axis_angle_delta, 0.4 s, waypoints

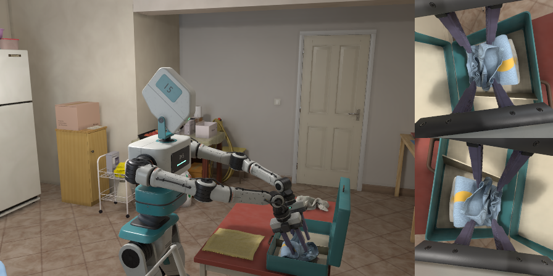R 721 -35 95, 40 18 -90, 91 1 41, 46. L 720 74 95, 40 -17 -90, -91 -2 -41, 46. Base. Camera 880 -1538 895, -36 91 -21, 93 36 0

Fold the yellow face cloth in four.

right position: 3.8 0.1 3.4; rotation: 0.03 -1.00 0.02 8.8; gripper: 4.9
left position: 3.8 0.0 3.4; rotation: 0.03 -1.00 0.00 9.2; gripper: 4.9
base: 0.0 0.0 0.0
